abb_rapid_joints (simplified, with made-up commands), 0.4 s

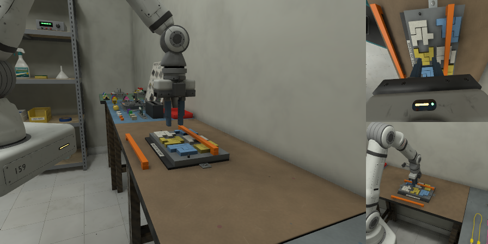R joints -19 23 116 -1 40 -98, 499 151 83, 1 0 -100, 88 47 1, 26. Torso joints 437. Camera 583 -454 221, -9 97 -22, 99 10 2
MoveAbsJ [-19.2,22.9,116.1,-0.7,40.3,-98.4], v10, fine, tool0;
g_MoveTo 25.8;
Set_torso [436.7];

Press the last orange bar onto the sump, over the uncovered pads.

MoveAbsJ [-18.4,14.0,133.7,-0.5,32.1,-100.3], v300, fine, tool0;
